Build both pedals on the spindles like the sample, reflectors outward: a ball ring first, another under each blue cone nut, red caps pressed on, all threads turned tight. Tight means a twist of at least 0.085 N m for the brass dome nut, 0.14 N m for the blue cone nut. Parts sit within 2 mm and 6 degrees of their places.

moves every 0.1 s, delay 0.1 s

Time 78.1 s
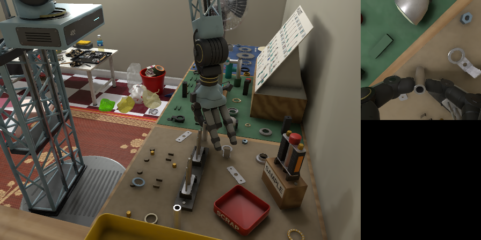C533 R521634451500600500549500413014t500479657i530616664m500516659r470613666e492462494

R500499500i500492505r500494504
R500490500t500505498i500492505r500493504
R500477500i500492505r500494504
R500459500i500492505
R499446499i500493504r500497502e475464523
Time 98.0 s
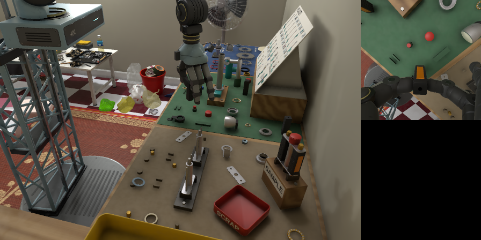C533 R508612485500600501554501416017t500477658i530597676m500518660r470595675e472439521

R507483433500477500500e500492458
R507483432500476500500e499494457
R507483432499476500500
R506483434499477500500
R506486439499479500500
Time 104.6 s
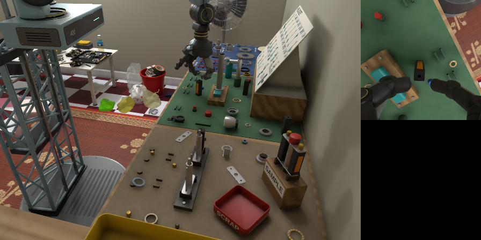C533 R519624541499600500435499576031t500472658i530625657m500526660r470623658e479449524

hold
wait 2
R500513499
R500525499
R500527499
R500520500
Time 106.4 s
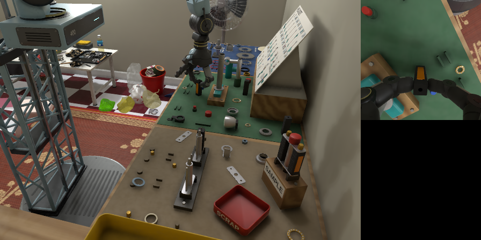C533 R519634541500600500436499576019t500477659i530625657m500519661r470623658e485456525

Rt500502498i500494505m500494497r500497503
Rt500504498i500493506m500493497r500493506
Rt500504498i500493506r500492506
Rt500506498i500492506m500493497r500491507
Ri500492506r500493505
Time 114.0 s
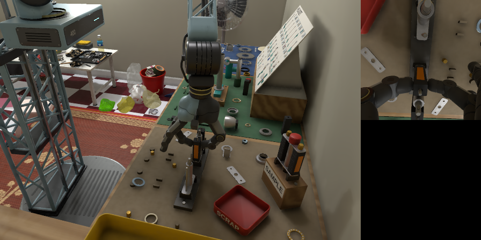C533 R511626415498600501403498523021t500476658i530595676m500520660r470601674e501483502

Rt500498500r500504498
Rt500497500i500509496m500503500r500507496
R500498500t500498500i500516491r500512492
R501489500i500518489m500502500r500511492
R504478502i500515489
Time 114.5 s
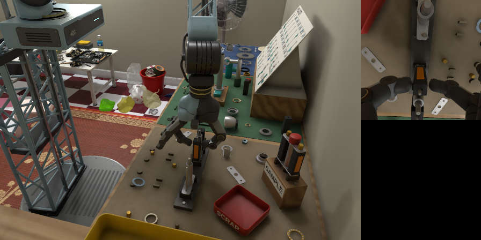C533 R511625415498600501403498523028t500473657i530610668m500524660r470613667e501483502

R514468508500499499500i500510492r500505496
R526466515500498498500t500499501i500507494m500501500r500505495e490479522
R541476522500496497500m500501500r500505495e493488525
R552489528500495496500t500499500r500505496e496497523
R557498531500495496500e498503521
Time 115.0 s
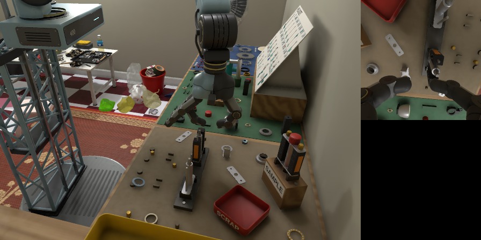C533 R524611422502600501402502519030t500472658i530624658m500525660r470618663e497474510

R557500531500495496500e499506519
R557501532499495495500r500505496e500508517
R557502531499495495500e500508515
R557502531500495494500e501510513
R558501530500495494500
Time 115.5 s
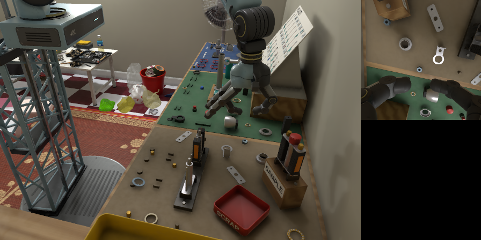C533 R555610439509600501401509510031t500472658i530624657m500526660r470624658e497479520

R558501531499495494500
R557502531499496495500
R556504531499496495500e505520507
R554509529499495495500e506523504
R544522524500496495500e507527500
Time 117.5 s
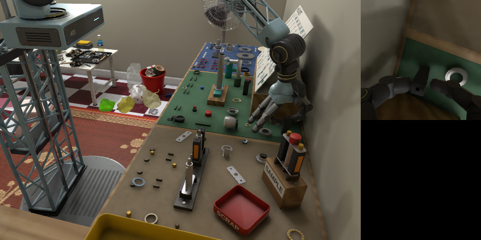C533 R596634461521598501402521498031t500472658i530624657m500526660r470625657e504507522

Rt500502500m500498500
Rt500505500m500495500
Rm500495500
Rt500504500m500495500
Rt500503500m500495500
Rt500498500m500499499
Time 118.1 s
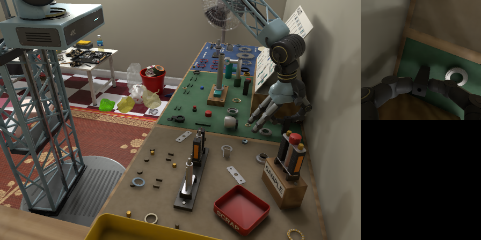C533 R596634461521598501402521498022t500476658i530624657m500521660r470625657e504507522

Rt500500499i500498502m500497498r500498502
Rt500502498i500493506m500494496r500494505
Rt500504498m500493497r500493506
Ri500492506r500493506
Rt500505499i500492506m500494498r500492506
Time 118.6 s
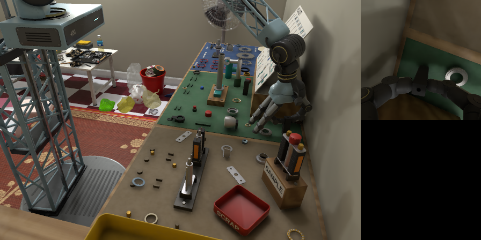C533 R596634461521598501402521498020t500476657i530619662m500519659r470620661e504507522

Ri500492506r500492506
Ri500492505m500493498r500492506
R500499499i500492505r500492505
R499490497i500492505m500492497e499494502
R496480492t500505498i500492505r500497502e497485502
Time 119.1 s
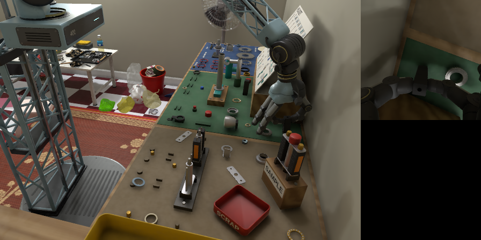C533 R596634461521598501402521498018t500477657i530607670m500519660r470609669e504507522

R489472481500502500500i500493504r500496502e497478498
R482471467500503500500e497474491
R476473453500505500500e498474483
R470477445500506501500i500498501m500492496r500497502e498475478
R463479445500506501500r500496502e498475477
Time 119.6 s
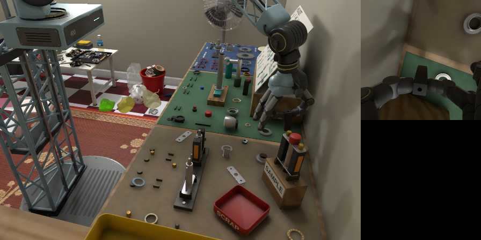C533 R590621448522598499402522502018t500477657i530599675m500519660r470602673e503496518

R458480448500505500500e496473479
R451481454500505500500r500499500e494472482
R446481459500505501500i500499500r500499500e492471485
R442482465500505501500r500498501e490469488
R439484468500505501500e489469488
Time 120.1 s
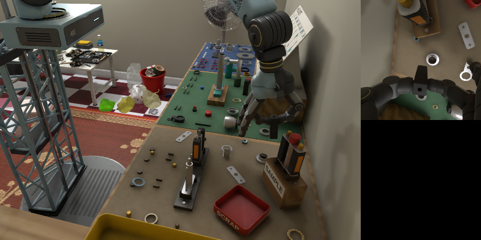C533 R566610422522598498403522511018t500477657i530597676m500519660r470598675e500482508

R437485472500505501500i500498501r500497501e488469488
R436486475500504501500e488471488
R435486478500504501500e487472487
R435487479500504501500e487474486
R438489479500504501500e488478484
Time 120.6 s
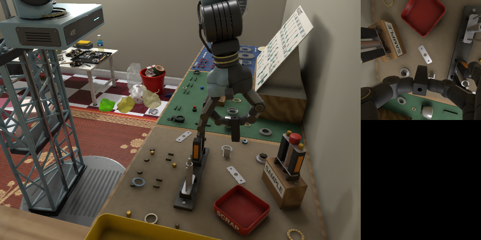C533 R533601408521598496404522519018t500477657i530595677m500518660r470595676e494466500

R444493481500503501500e490483483
R459501487500502501500e495492486
R475507492e499499490
R490507496500501501500e501502495
R497503498e501501499
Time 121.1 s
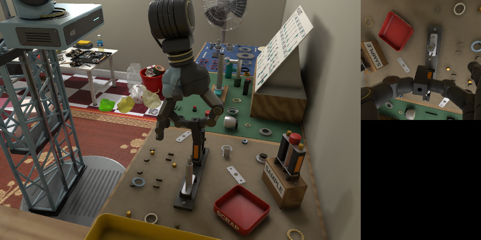C533 R508599400521598495405522524018t500477657i530595677m500518660r470595676e490458492

Re500500501
hold
R500501500500499501500
R499502495501497505500
R498504491502495509500
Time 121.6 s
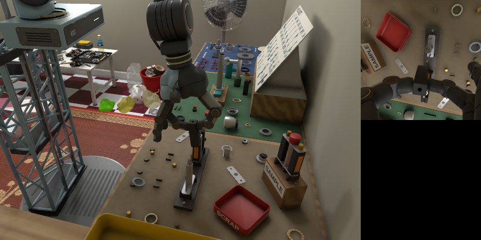C533 R507599399520598495405521524018t500477657i530595677m500518660r470595676e490459492

R499507490503495510500
R499509492502495508500
R499510496501497505500
R499510499
R499510500
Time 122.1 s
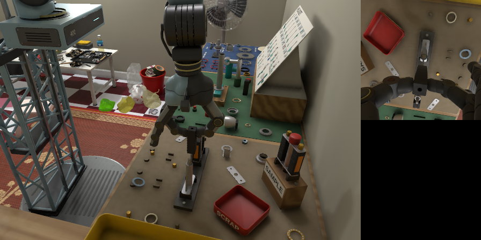C533 R506603395507600499402507517018t500477657i530595677m500518660r470595676e495467490

R500510500500500499500
R500514500
R500520500e505511496
R500529500e508519495
R500536501e509522493
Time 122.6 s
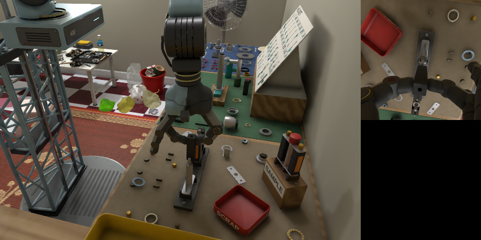C533 R506609395507600500402507517018t500477657i530595677m500518660r470595676e496471487

R500534500
R500529500
R499520500
R500512501
R500505500
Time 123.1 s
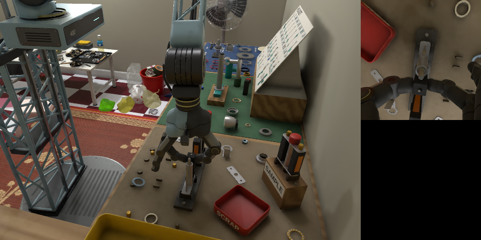C533 R506625396507600500402507517018t500477657i530595677m500518660r470595676e500481483

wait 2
Rt500503499m500493497
Rt500501500m500498499
Rt500499500m500501500
hold
Rt500499500
Rt500499500m500501500
Rt500498500
Rm500501500
hold
Rt500497500i500504498m500504500r500504498
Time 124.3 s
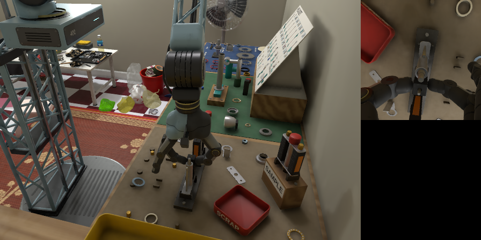C533 R506626396507600499402507517023t500475657i530595677m500521661r470595676e500481483

R500498500t500498500i500516491r500516492
R500489501i500517491r500517491
R501478504500499500500t500500501i500516490r500516490e495485511
R507468515500496499500i500514490r500513490e492476523
R514465530500493499500t500499500i500510492m500501499r500513490
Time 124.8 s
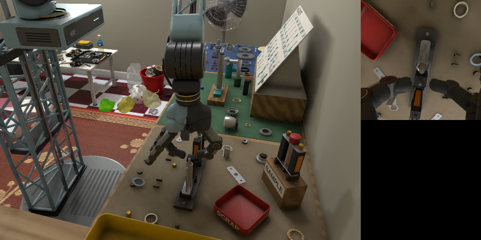C533 R506621396507600499402507516028t500473657i530612668m500525661r470611668e499478485

R522474545499489498500t500498500i500509492m500502499
R526489556499487498500i500506495e489478544
R529499562499486498500r500501499e490485545
R530501562499485497500e489487543
R529501562499485497500e488487540
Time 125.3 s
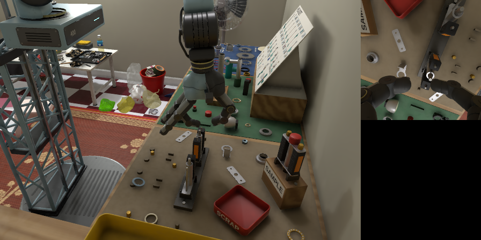C533 R519610423511599500401511494032t500471658i530625657m500527660r470624658e493465505

R529501562499485497500r500502498e487489539
R530501562499485497500r500503497e486490538
R529501562499485497500e486492537
R529501561498486496500e485493536
R529501562498486496500e485495535
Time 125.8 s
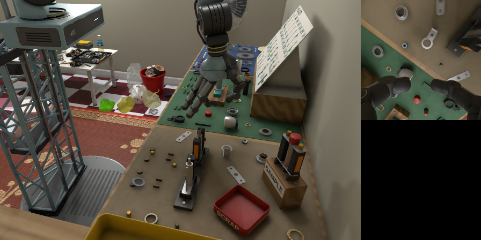C533 R535610456516599501407516467032t500471658i530625657m500527660r470622659e487461526

R529501562498486497500r500504496e485497534
R529500561498485497500e485498532
R529501561498485496500e486500531
R529501562497485496500
R528502562497486496500
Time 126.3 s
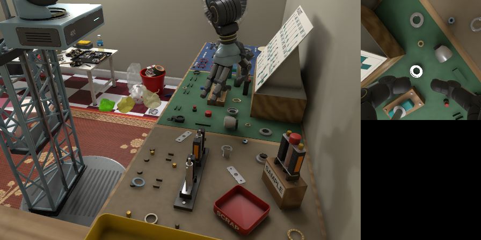C533 R549610485521598501419519445032t500471658i530625657m500527660r470622659e480460544

R529502562497486497500e487507529
R529501561497486496500e487510530
R529501562497486496500e488511528
R529502562497486496500e489513526
R528505559497486496500e492517525
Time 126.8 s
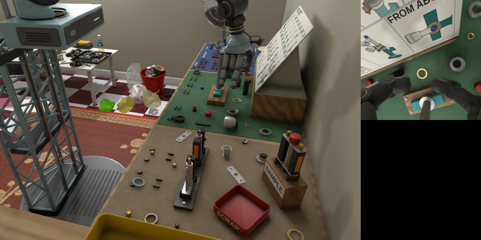C533 R564610518527596501437519425032t500471658i530625657m500527660r470622659e473465560

R524517550497488497500
R518529538498491497500
R511532520499495498500
R504525507
R500514500
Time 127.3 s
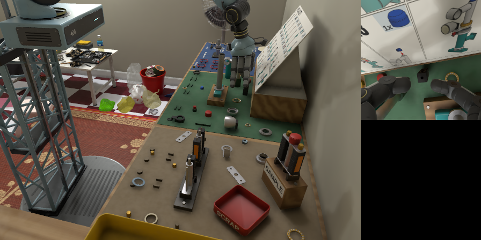C533 R575620541530595502453516413032t500471658i530625657m500527660r470622659e473478569

hold
hold
hold
R500513501500499500500
R500524501e507514499
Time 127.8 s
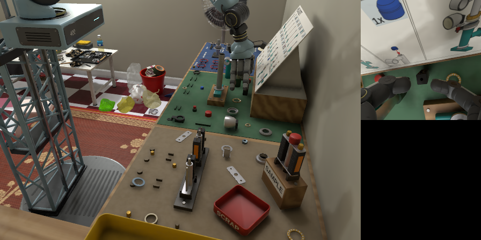C533 R575623542531595502453517413032t500471658i530625657m500527660r470622659e474480569

R501527501500499500500e507516499
R500520500e506511498
R499512500e503505499
hold
hold
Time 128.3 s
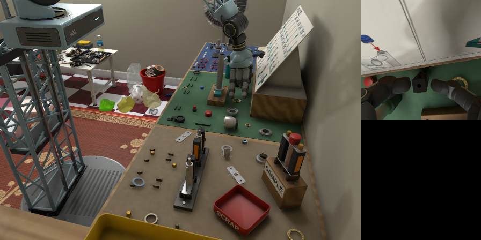C533 R576633542531595503455517413032t500471658i530625657m500527660r470622659e478486568

R500500499t500502500m500499500r500503498
Rt500505500m500495500
hold
Rt500504500m500495500
Rt500503500m500495500
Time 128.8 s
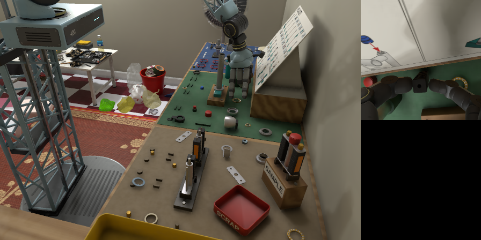C533 R576633542531595503455517413024t500475658i530625657m500523660r470624657e478486568

Rm500495500
Rt500498500m500499500
Rt500500499i500499501m500498498r500498502
Rt500502498i500495504m500495497r500493506
Rt500504498i500490508m500494497
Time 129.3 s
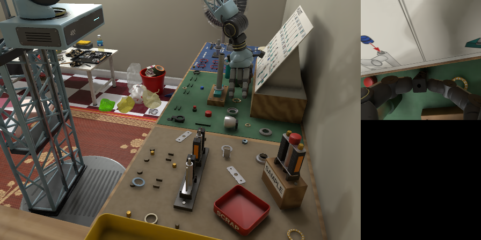C533 R576633542531595503455517413021t500475658i530624657m500520660r470624658e478486568

Rr500492506
Rt500505499i500492506m500494498r500492506
Ri500492506r500492506
Ri500492505r500492505
Ri500492505m500493497r500492505
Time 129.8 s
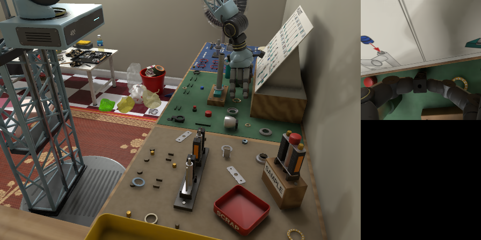C533 R576633542531595503455517413019t500477657i530611668m500519659r470612667e478486568

R500500500t500504498i500492505m500492497r500492505
R500491500i500492505r500492505
R500478499i500493504r500492505
R499461497
R497451491e483467501
